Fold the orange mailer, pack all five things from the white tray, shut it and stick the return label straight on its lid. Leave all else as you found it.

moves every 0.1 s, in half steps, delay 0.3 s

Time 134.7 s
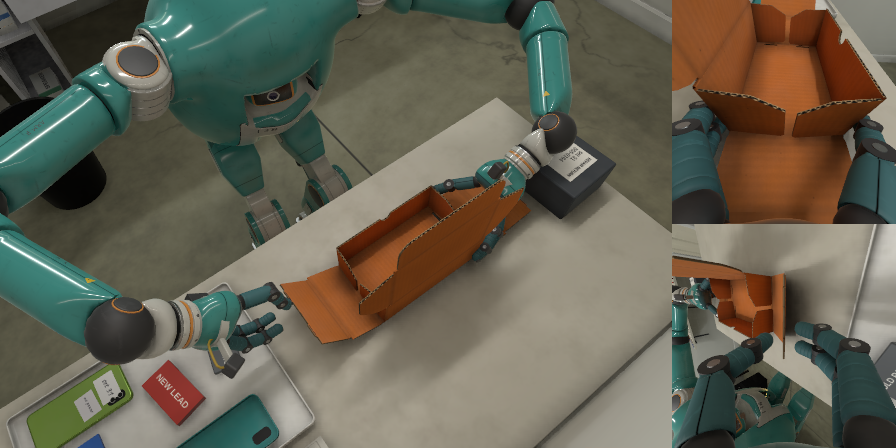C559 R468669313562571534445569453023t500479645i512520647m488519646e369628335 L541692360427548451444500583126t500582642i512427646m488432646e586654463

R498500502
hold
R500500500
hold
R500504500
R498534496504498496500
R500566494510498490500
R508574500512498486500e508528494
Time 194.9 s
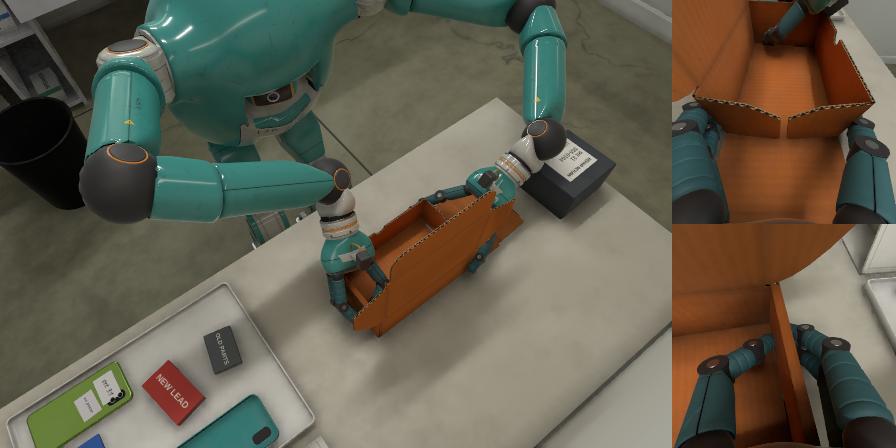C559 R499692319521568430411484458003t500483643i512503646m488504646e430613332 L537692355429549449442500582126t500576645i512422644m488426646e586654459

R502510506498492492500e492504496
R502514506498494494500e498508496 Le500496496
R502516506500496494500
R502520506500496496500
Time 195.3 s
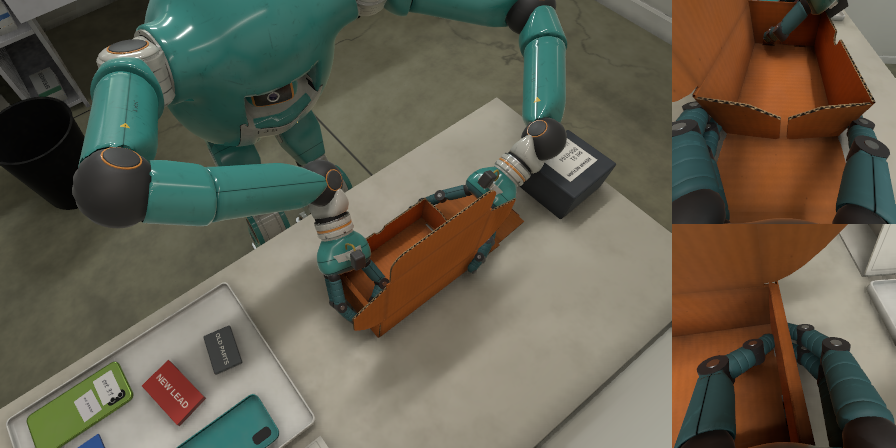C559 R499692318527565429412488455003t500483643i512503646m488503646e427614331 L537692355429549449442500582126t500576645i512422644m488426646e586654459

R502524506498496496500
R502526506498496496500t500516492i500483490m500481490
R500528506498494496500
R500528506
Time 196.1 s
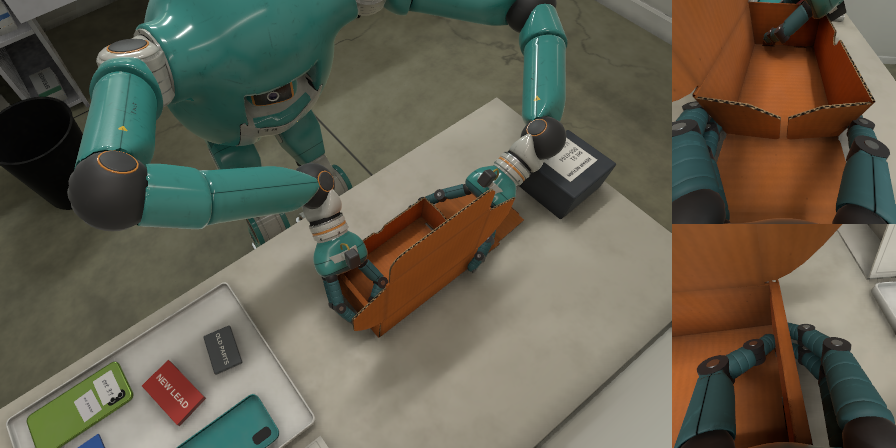C559 R499692319532562429412491453003t500484642i512504646m488504646e426615330 L537692356429549449442500581126t500576645i512422644m488426646e586653459

R500528506498492494500
R498528504496492492500
R498528504496490492500
R498528504496490492500
R498528504494488490500
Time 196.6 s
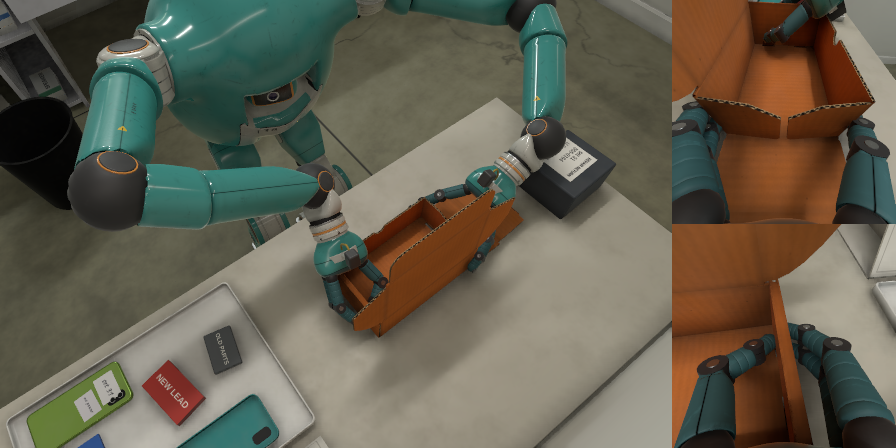C559 R499692319533562429412492452003t500484642i512504646m488505646e426615330 L537692356429549449442500581126t500576645i512422644m488426646e586653459

R496530504494488488500
R496530502494488488500t500514494
hold
hold
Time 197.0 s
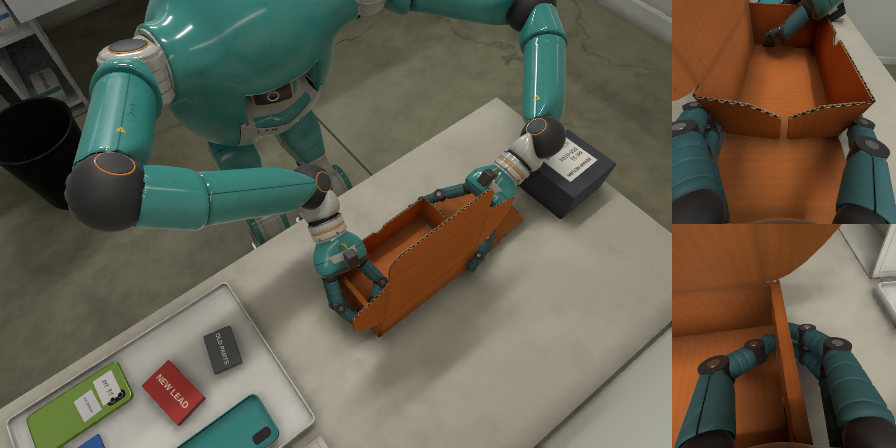C559 R500692319535562429413493451003t500485642i512505646m488505646e425615330 L537692356429549449442500581126t500576645i512422644m488426646e586653459

hold
R494526500496486490500
R494522500498480488500
R496520500500478488500
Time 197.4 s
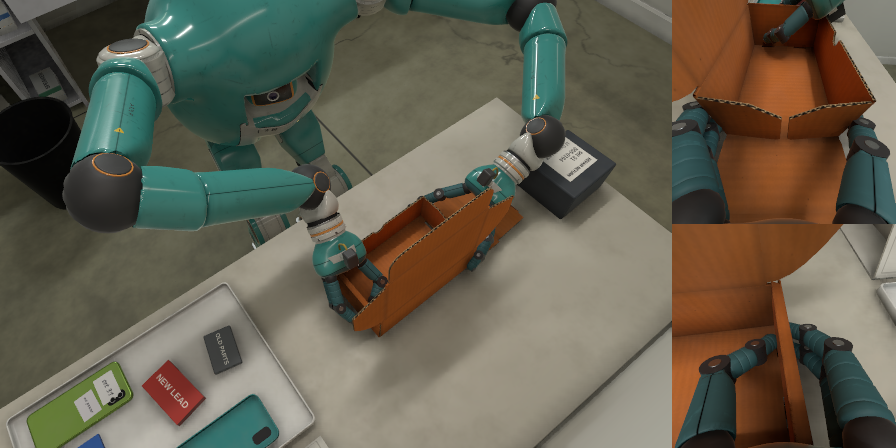C559 R500692319536561430413494451003t500486642i512506647m488506646e425615330 L537692356429549449442500581126t500577645i512422644m488426646e586653459

R496518498502478488500i500479489m500477489
R496522498500480486500
R496526498496482486500
R496532498496482486500
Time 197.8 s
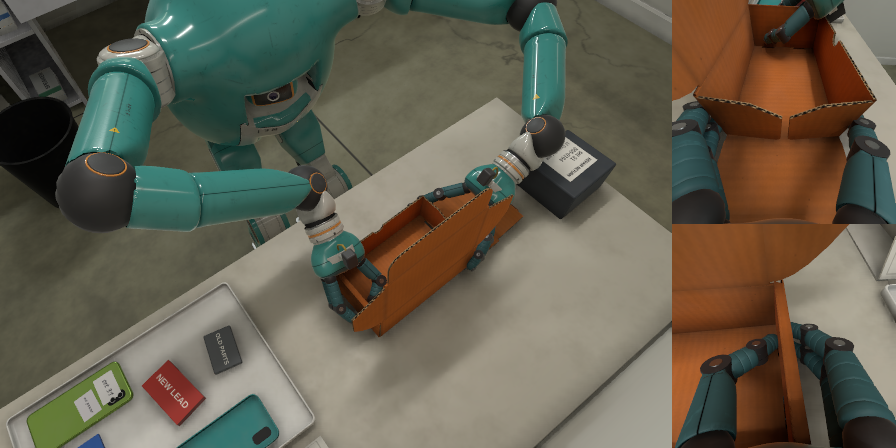C559 R500692319539563433416495447003t500487642i512508647m488508647e422614330 L536691356429548449441500581126t500577645i512422644m488427646e586653459

R494536496498484484500i500477488
R492542496498486484500m500475488
R488548498
Lt500485505i500501500m500510503
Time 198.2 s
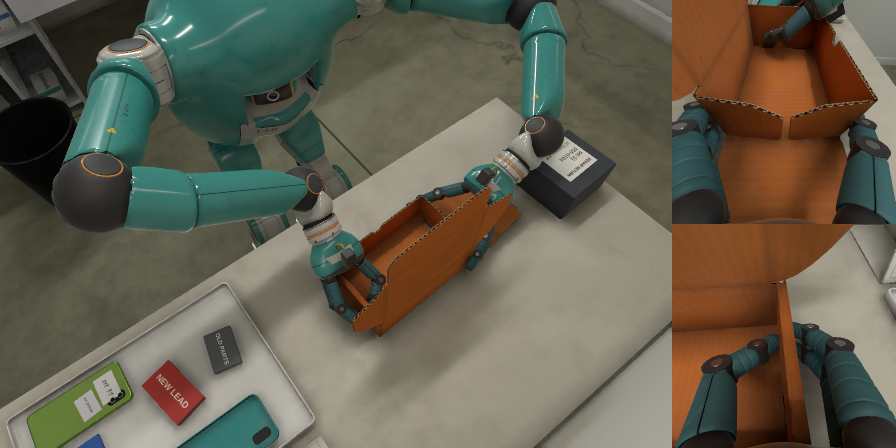C559 R500692319542561432417495444003t500488641i512509648m488509648e422615329 L536691356429548449441500581126t500578644i512422644m488427646e586653459

hold
hold
R484548496t500506497i500478489m500476489
R484546496504494492500t500504498i500480490m500478490
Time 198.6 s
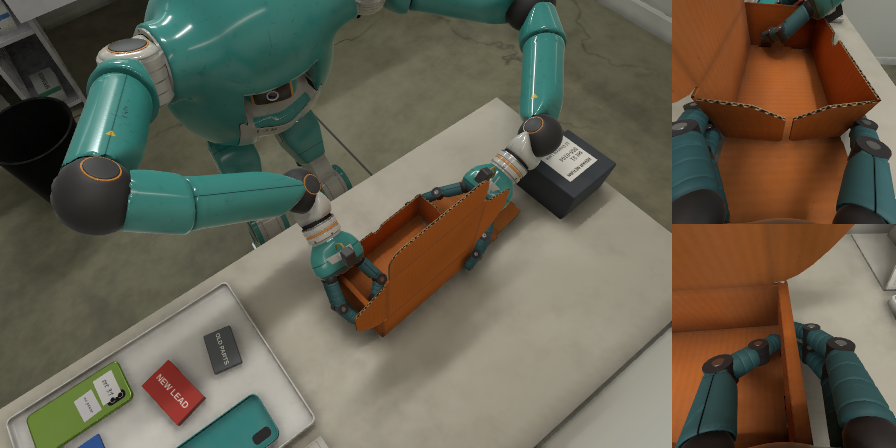C559 R501691319545558432418496442003t500490641i512510648m488510648e421616329 L536691356429549449441500581126t500579644i512423644m488428647e586653459

R482542498506494494500t500502499i500481492m500480492e478524491
R484540498506492492500t500501499i500482492m500481492e476522491
R484536500t500501499i500483492 L506504494498502500500
Ri500484493m500482493
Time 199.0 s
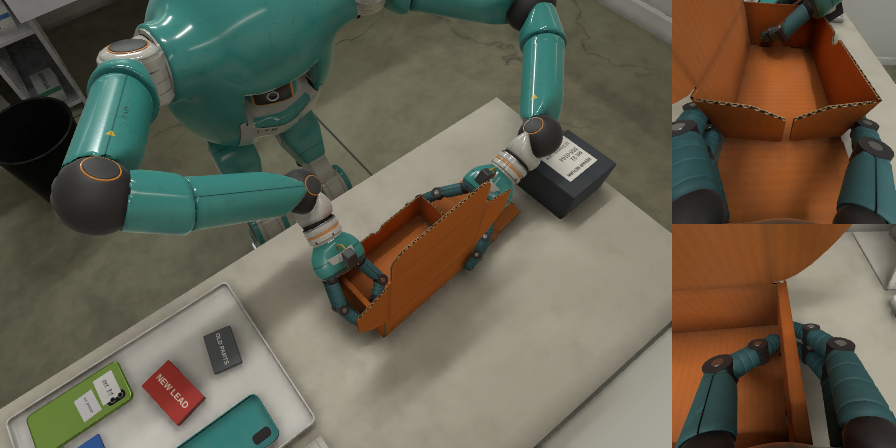C559 R502691319544560433418496443004t500489641i512510648m488509648e421616329 L536692356429549449441500581126t500579643i512423644m488428646e586653459

Rt500501500i500485493m500483493 L506506494
Rt500501500
Rt500500501i500486494m500484494
Rt500499500i500487494m500485494
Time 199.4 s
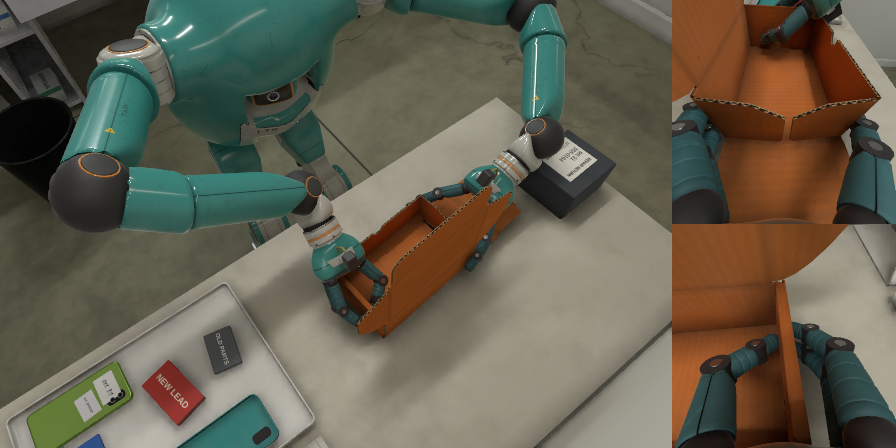C559 R501692319543561434418497443005t500487642i512509648m488509648e421614329 L536691356429548449442499581126t500579644i512423644m488428646e586653459

Rt500498501i500488495m500486495
hold
Rt500498500i500489495m500487495
Rt500499500
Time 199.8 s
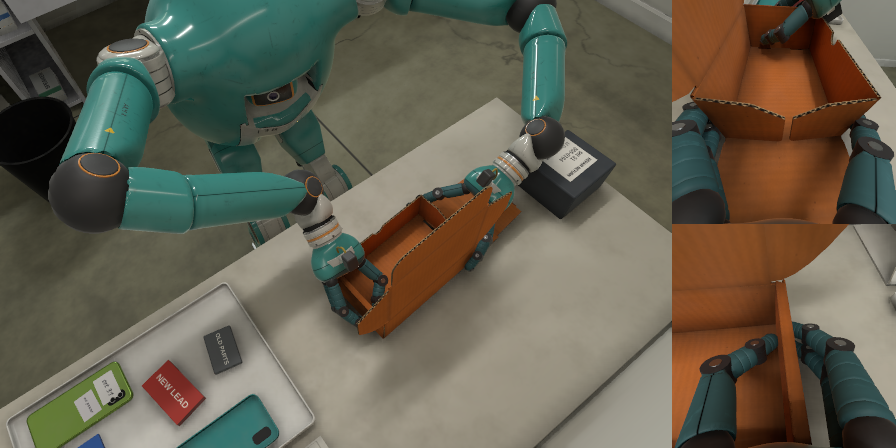C559 R501692319543562434418497443007t500485643i512509648m488509648e421614329 L536691356428548449442499581126t500579644i512423644m488428646e586653459

hold
Rm500487495
hold
Ri500492497m500490497
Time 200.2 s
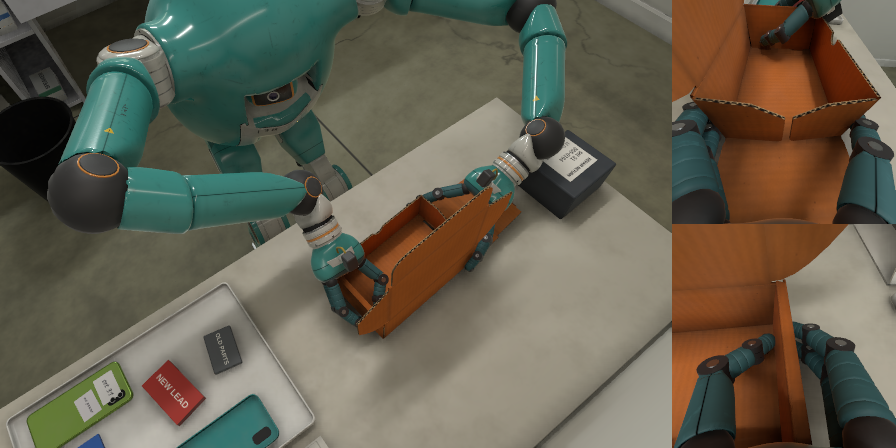C559 R501692319544562435418497443011t500482643i512510648m488510648e421614329 L536692356428548449442499581126t500578644i512423644m488428646e586653459

R486528500502490494500i500497499m500497499
R486520500504490498500t500499500i500501500m500501500
R488510498504492498500t500498500i500502500m500502500
R490500496506492496500t500497500i500502499m500502499
R494498494510490498500t500496500i500503499m500503499
R498498494512490500500t500493501i500510499m500510498
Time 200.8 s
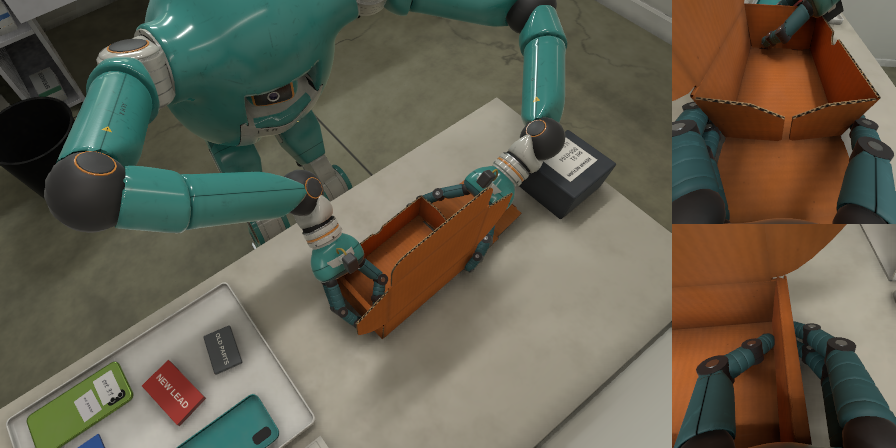C559 R501692319542565437418497443013t500482643i512512649m488511649e420613330 L536692355428548449442499581126t500578644i512423644m488428646e586654458

R502498496514492504500t500493501i500508499m500508498 Li500501501m500512504
R504496498516494506500t500493502i500505499
R504494498518494506500t500495501m500502499
R504496498516494506500t500496501
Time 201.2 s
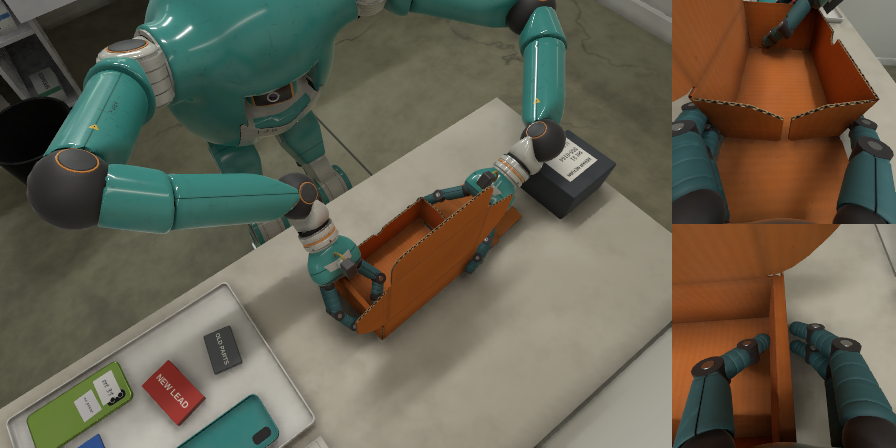C559 R500692319543570444420501439023t500476644i512516648m488515648e416611330 L536692355428548450442500582126t500577644i512422643m488427646e586654458

R502498498510498504500
Rt500500501m500499500
Rt500501500
Rt500502500
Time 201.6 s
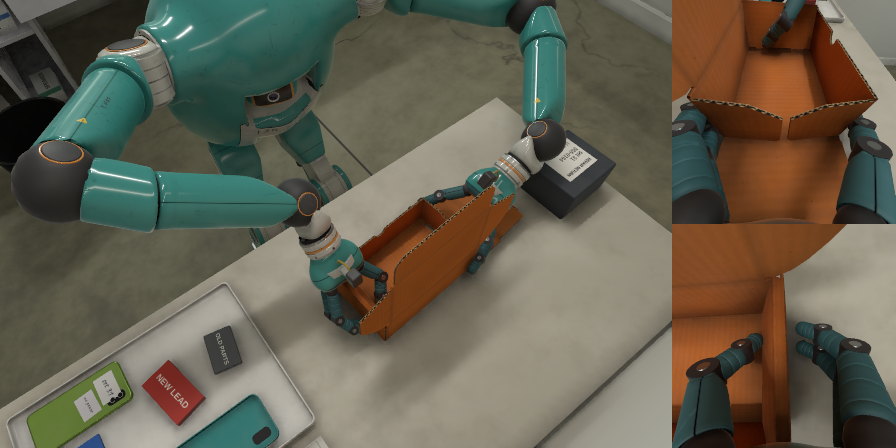C559 R501691319542579455423505437036t500468646i512520647m488521646e413609331 L537692355429548449442500581126t500576645i512420643m488426646e586654459

Rt500503500
hold
Rt500503499
Rt500503499
Rt500503499
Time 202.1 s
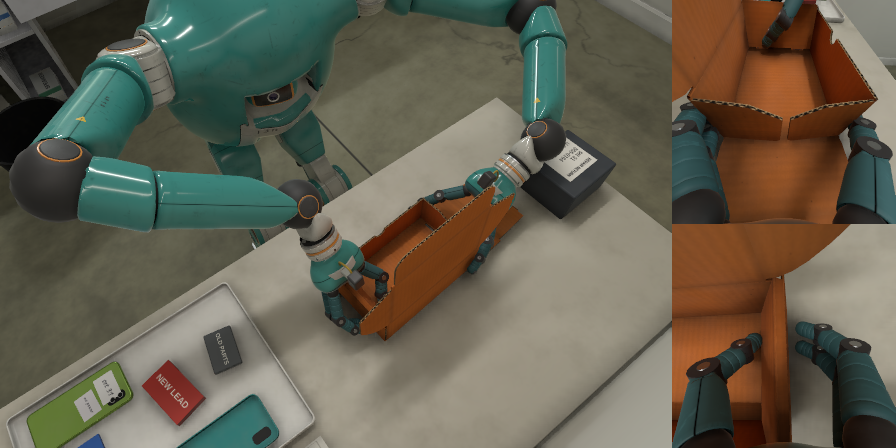C559 R501691319542580456423506437035t500468646i512520647m488520646e413608331 L537692355429548449442500581126t500576645i512420643m488426646e586654459

hold
Rt500503499
hold
hold
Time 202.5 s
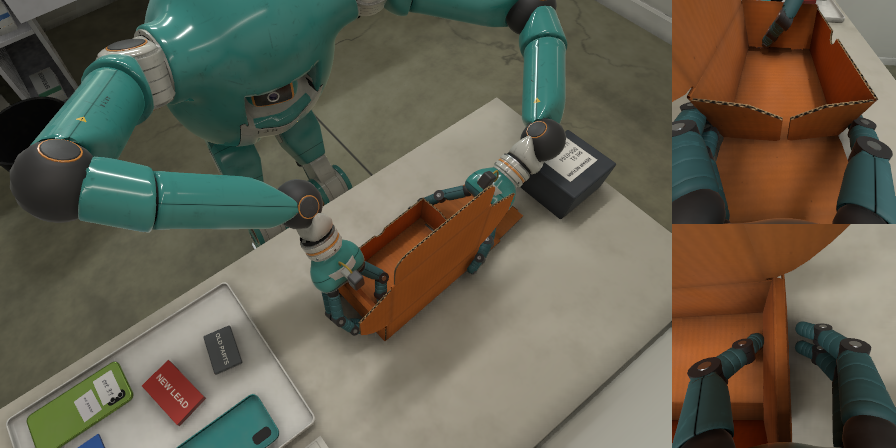C559 R501691319542580456423505437033t500470646i512520647m488520646e413608331 L537692355429548449442500581126t500576645i512420643m488426646e586654459

hold
hold
Rt500502500
hold
hold
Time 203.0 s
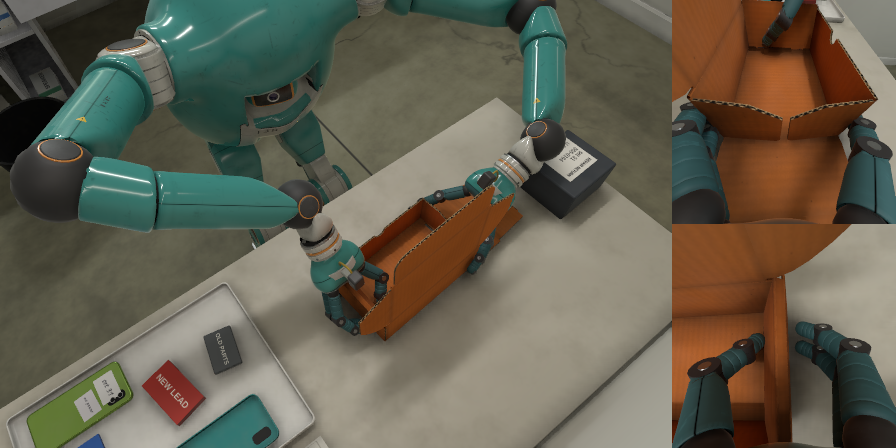C559 R501691319542580456423505437032t500471645i512520647m488520646e413608331 L537692355429548449442500581126t500576645i512420643m488426646e586654459

hold
hold
hold
hold
hold
hold
hold
hold
Rt500501500
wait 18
Rt500501499
hold
hold
hold
hold
hold
Rt500502500
hold
hold
hold
Rt500501500
hold
hold
hold
hold
hold
Rt500501501
hold
hold
Rt500501500
hold
Rt500501499
hold
hold
hold
hold
hold
hold
